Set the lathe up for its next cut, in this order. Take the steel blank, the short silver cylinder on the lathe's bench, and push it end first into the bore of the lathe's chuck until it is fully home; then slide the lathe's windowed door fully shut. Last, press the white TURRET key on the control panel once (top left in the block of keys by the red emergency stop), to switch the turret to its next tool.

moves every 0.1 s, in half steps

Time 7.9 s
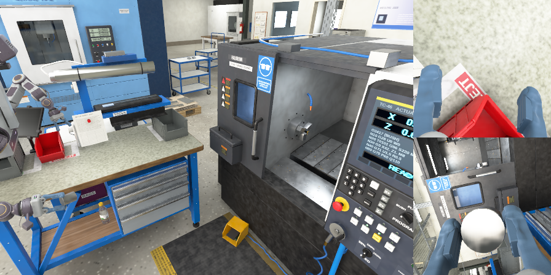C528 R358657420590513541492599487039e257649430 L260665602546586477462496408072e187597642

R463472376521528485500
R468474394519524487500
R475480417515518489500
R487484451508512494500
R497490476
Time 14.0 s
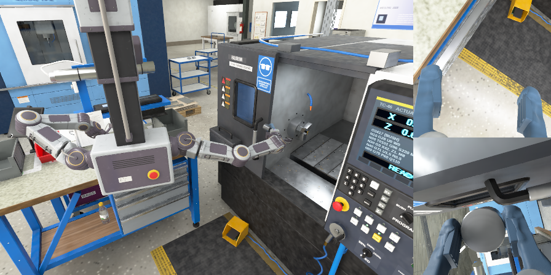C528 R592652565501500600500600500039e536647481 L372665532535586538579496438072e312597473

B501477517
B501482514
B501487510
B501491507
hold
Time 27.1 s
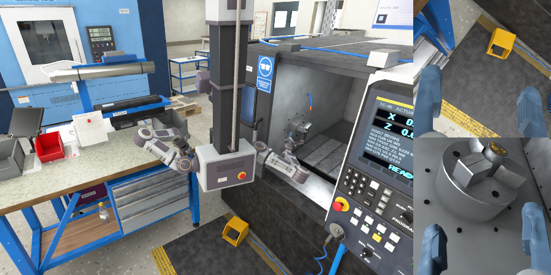C528 R652700619557501582556573461072e625699512 L469713587533586539581496441072e412645526

R481502491
hold
hold
hold
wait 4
R498502500
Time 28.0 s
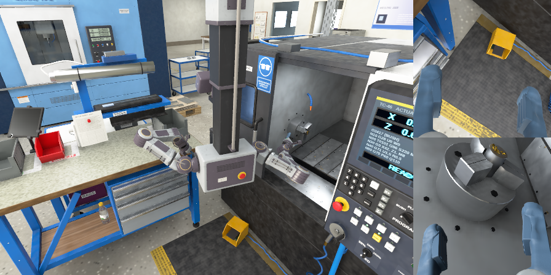C528 R650700618560500580557571458072e625701513 L469713587533586539581496441072e412645526

hold
hold
R500500500
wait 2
B500501499
B498503494
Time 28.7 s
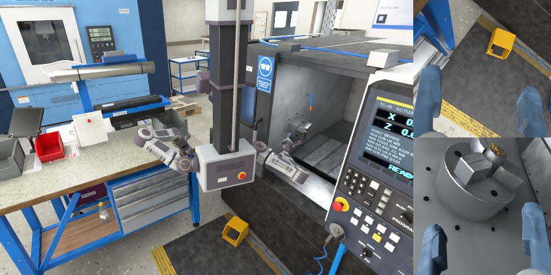C528 R650700618560500580557571458072e625701513 L469713587533586539581496441072e412645526

B495508485
B492513475
B490518466
B487523458
B485527450
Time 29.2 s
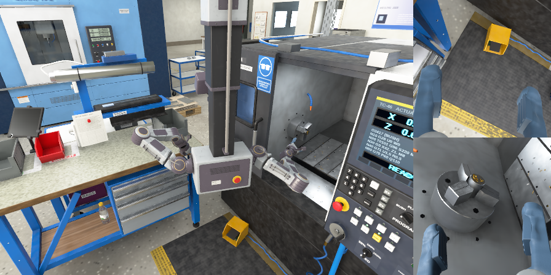C528 R654700594569500572551571451072e618701496 L471713586538586535573496432072e408645531

B483531442
B482535436
B480538430
B479540426
B478542423
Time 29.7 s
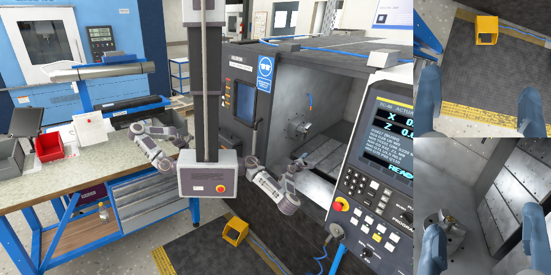C528 R652700543585500552537571440072e593701458 L473713581545586524553496416072e398645544

B478543420
B477544419
B477544419
B478543420
B479542422
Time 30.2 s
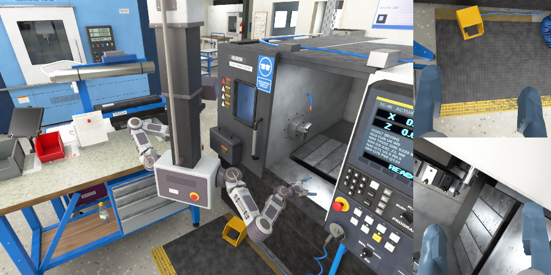C528 R633700485597500524517571431072e552701422 L474713576550586509525496403072e391645563

B479540425
B480538430
B481535435
B483531442
B485527449
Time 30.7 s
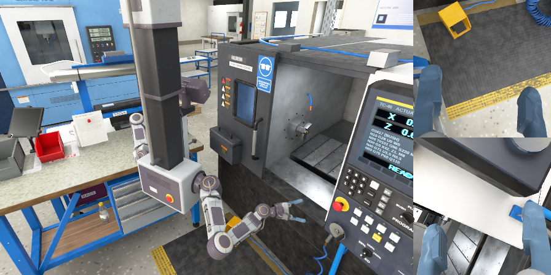C528 R605700444600500500500571429072e510701403 L473713571551586497501496400072e390645579

B487523457
B489519465
B492514474
B495508484
B498503493
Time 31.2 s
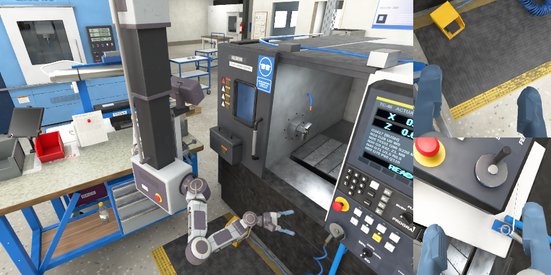C528 R591700430599500489493571430072e488701397 L473713570551586492491496401072e391645587

hold
hold
hold
hold
R507496526496496498500e528486496
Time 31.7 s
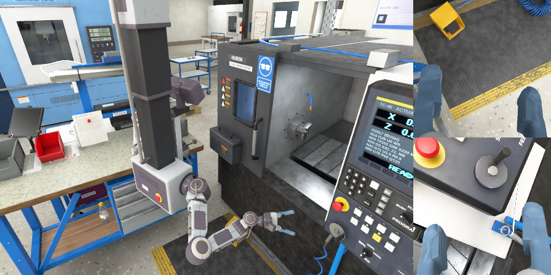C528 R591700430599500489493571430072e488701397 L473713570551586492491496401072e391645587

R515492555492490498500e558472495
R523490593486484497500e590474501
R530490619482480497500e609488514
R533488632480476497500e614510530
R534486640480476495500
